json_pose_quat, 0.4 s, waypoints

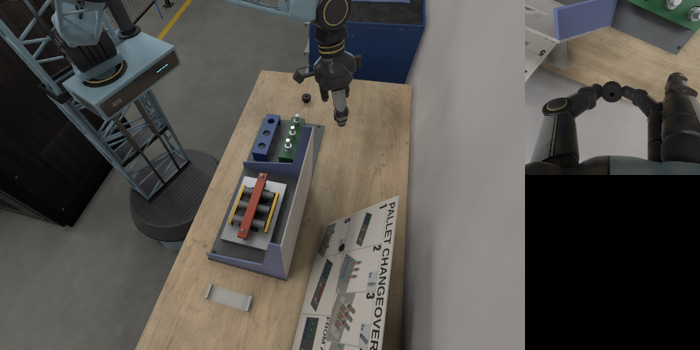R 824 258 244, 25 -4 -97, -58 79 -19, 29, tips 0 -28 175, 30 101 174, 0 24 177, -30 97 175. Camera 1067 -304 849, -41 38 -83, 79 61 -11
{"arm": {"position": [0.824, 0.258, 0.244], "rotation": [0.115, -0.319, 0.939, -0.061], "gripper": 0.029, "thumb": [0.000, -0.028, 0.175], "index": [0.030, 0.101, 0.174], "middle": [0.000, 0.024, 0.177], "ring": [-0.030, 0.097, 0.175]}}

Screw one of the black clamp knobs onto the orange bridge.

{"arm": {"position": [0.795, 0.171, 0.303], "rotation": [0.114, -0.512, 0.845, -0.100], "gripper": 0.014, "thumb": [0.000, -0.007, 0.167], "index": [0.030, 0.108, 0.170], "middle": [0.000, -0.009, 0.162], "ring": [-0.030, 0.095, 0.176]}}
